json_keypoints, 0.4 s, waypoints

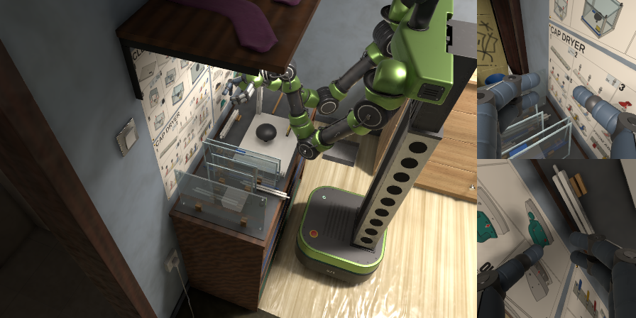R 690 -20 982, 39 0 -92, -83 44 -35, 29, tips 0 -23 146, 12 22 147, -12 22 147. L 598 247 1223, 51 81 -28, 84 -54 -3, 36, tips 0 27 145, 12 -26 146, -12 -26 146. Base. Camera 185 1222 2105, 23 -60 -76, -93 -36 0
{"right": {"points": [642.9, -19.8, 1092.2, 709.9, -30.3, 990.3, 669.6, -8.9, 973.3], "thumb": [0.0, -23.4, 145.7], "index": [11.5, 22.4, 146.6], "middle": [-11.5, 22.4, 146.7]}, "left": {"points": [536.7, 149.7, 1257.5, 621.1, 232.3, 1222.4, 574.0, 262.3, 1224.2], "thumb": [0.0, 27.0, 145.4], "index": [11.5, -26.0, 146.2], "middle": [-11.5, -26.0, 146.2]}, "base": [0.0, 0.0, 0.000]}

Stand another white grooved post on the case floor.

{"right": {"points": [634.8, 36.5, 990.9, 706.5, 34.9, 891.7, 662.1, 35.8, 871.6], "thumb": [0.0, -23.2, 145.9], "index": [11.5, 22.5, 146.7], "middle": [-11.5, 23.0, 146.8]}, "left": {"points": [536.2, 149.3, 1257.6, 620.7, 231.9, 1222.6, 573.4, 262.0, 1224.4], "index": [11.5, -26.1, 146.1], "middle": [-11.5, -26.1, 146.2]}, "base": [0.1, -0.1, 0.000]}
